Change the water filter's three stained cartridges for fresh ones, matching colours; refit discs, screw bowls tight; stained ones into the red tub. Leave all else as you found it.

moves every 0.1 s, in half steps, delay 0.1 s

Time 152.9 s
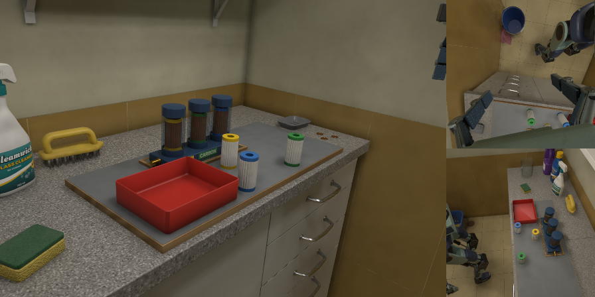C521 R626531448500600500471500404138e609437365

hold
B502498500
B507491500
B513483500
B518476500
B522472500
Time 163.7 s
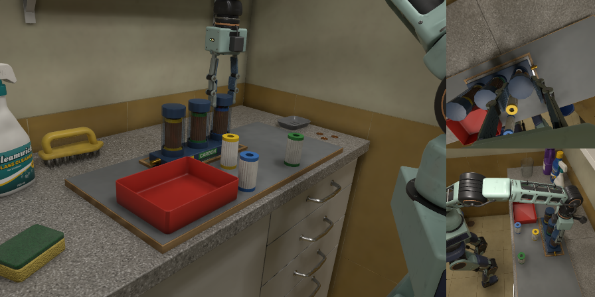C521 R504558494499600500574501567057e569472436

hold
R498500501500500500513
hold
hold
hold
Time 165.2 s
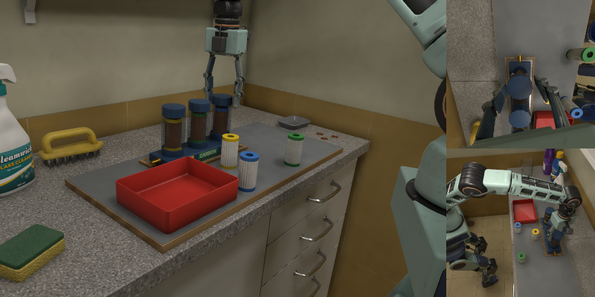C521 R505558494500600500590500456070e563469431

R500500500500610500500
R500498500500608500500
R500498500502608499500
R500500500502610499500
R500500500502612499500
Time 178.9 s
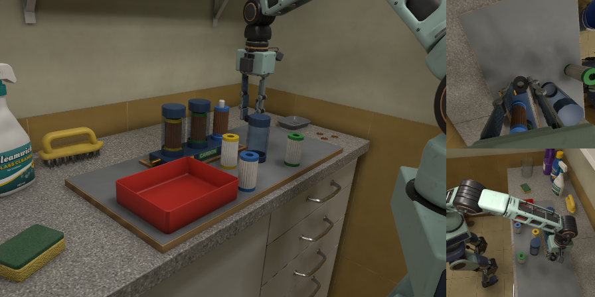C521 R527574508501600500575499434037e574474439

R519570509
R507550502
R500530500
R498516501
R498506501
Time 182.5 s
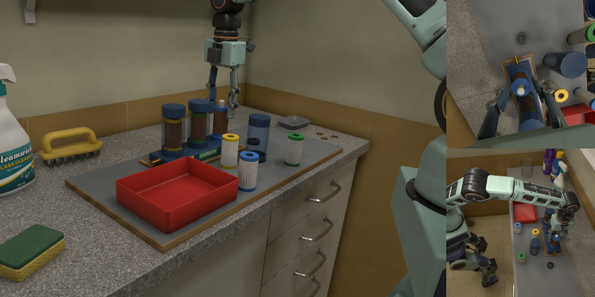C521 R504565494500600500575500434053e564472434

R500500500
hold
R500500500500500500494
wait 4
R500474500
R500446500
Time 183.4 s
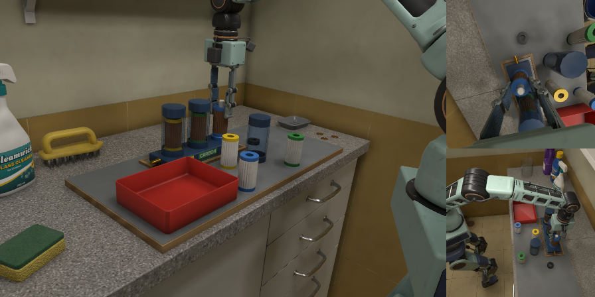C521 R504565494500600500575500434041e564472434

R499418498
R499404498
R500396500
R499402496
R493422475
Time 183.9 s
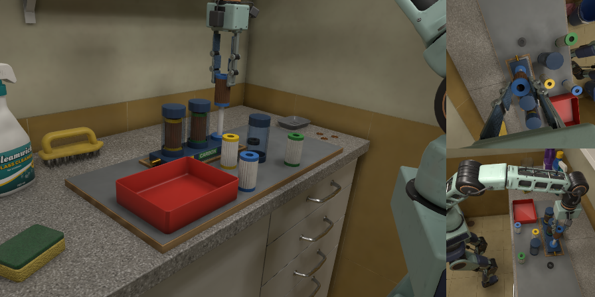C521 R504541494500600500575500434041e564467430

R486448450
R480478427
R475504409
R473516402
R473518400
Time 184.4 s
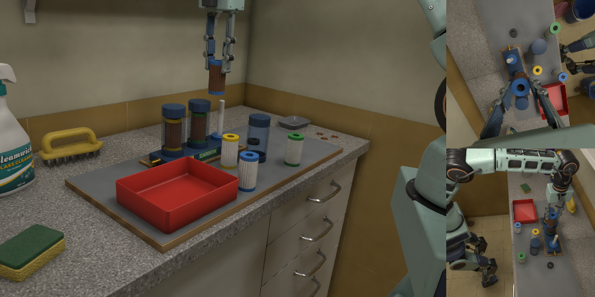C521 R499533476500600501575500434041e566456420

R473522400
R473524400e505476464
R473526402
R473528402
R473530400
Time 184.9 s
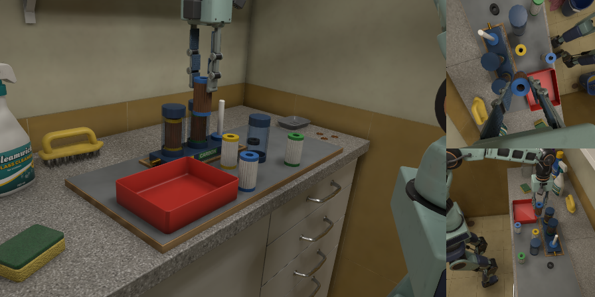C521 R492539448500600501575500434041e567448408

R473530402
R473530402
R473530402
R473530402
R474530404
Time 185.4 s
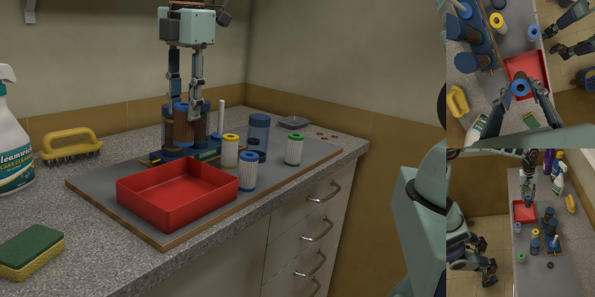C521 R484548421500600500575500434041e563445399

R476534413
R480540429
R488542458
R495538483
R499522496
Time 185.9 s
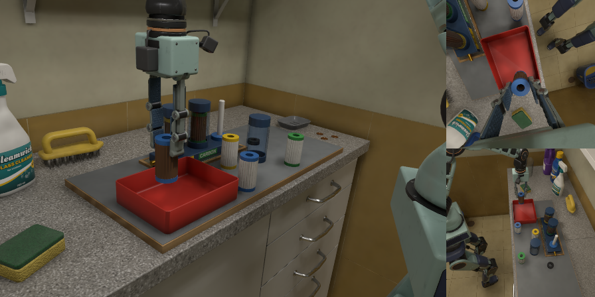C521 R479559402501600500575500434041e556446395

hold
hold
hold
R500514500
R500532500
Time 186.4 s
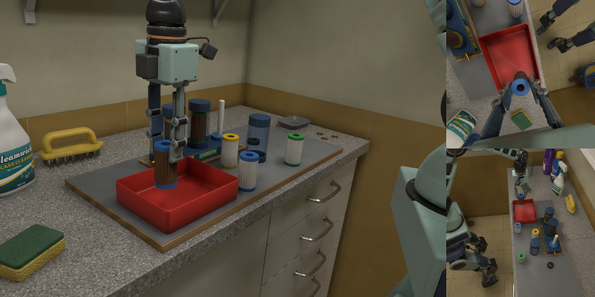C521 R479561402500600500575500434041e555447396

R500546500
R500546500
R500542500e483516515
R501532502e487512514
R501520502e491508507
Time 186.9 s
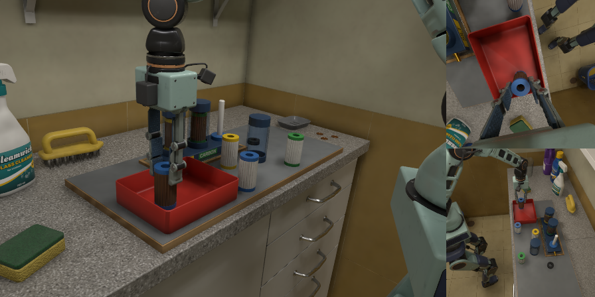C521 R479572402500600500575499434041e551451399

R500510500e496504501
R500506500e498502501
R500504500500500500517e498502501
Re499502502
hold
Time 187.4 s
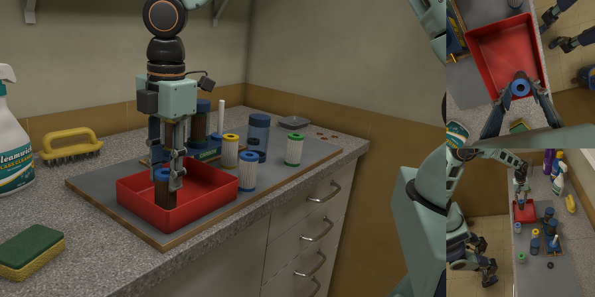C521 R479575402500600500575500434043e549452400

hold
hold
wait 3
R500478500
R501452502500500500504
R508436506
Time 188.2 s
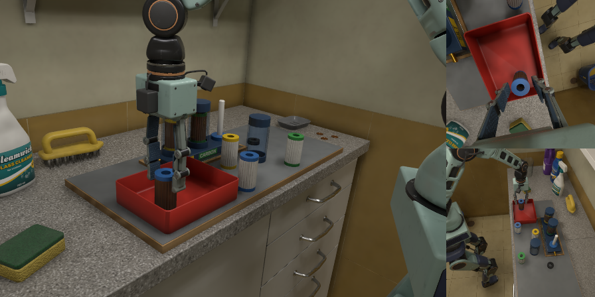C521 R479573402500600500575499434058e550451400

R520436513
R539452529
R558472544
R569486556
R577490560
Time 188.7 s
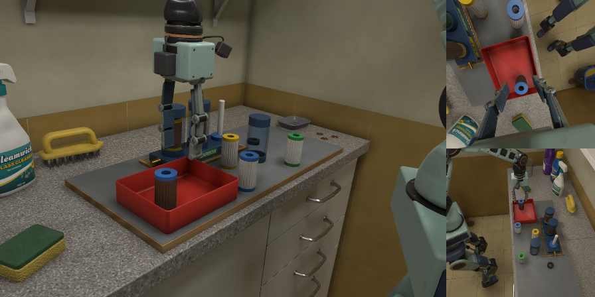C521 R487559409500600500575500434062e562444396

R579492561
R579492561
R579492561
R576496558
R563512549
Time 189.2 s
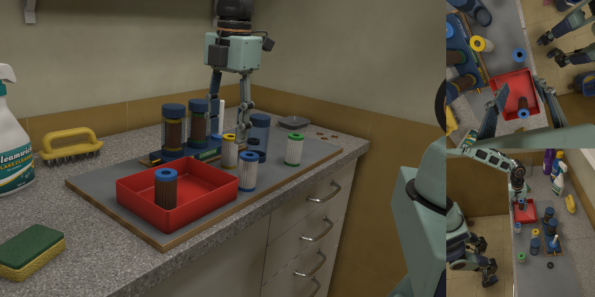C521 R509557426500600500575500434062e575439393

R550528538
R529540523
R513542511
R503528503
R500512500
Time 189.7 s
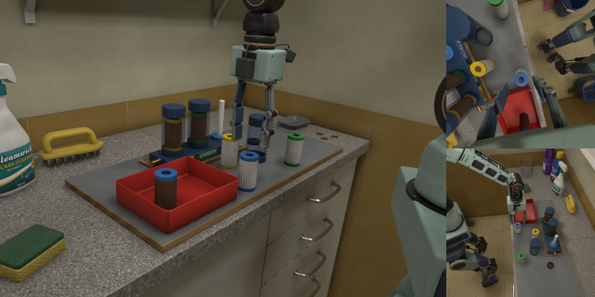C521 R520564435500600500575500434062e578440397

R500502500
hold
R500500500
hold
R500504500
R499522498
R499540496
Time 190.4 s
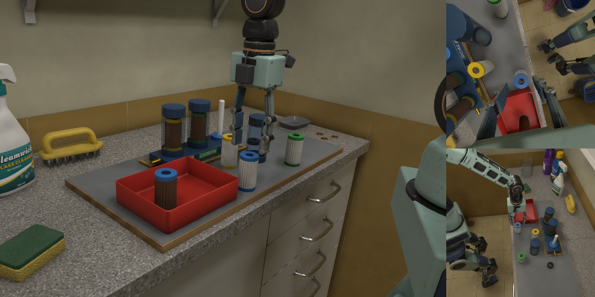C521 R520566435500600500575500434062e577440398

R499546496
R501538498e492514525
R502520499e498508517
hold
hold
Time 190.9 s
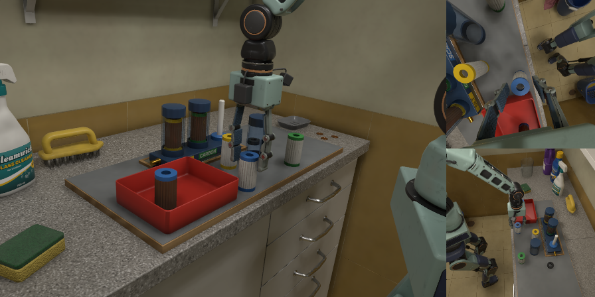C521 R520576434500600500575500434062e574444404

R500500500500500500474
R500500500
hold
hold
hold
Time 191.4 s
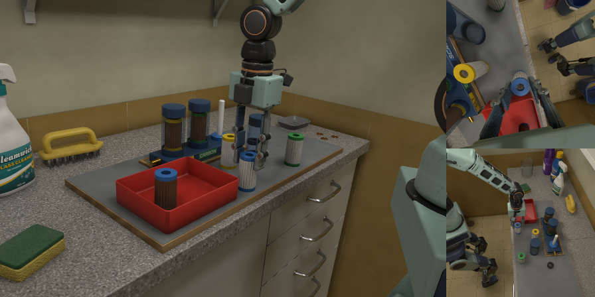C521 R520576434500600500575500434040e574443404

hold
hold
R500500500500500500495
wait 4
R500474500
R497448505
R493430527
R485426552
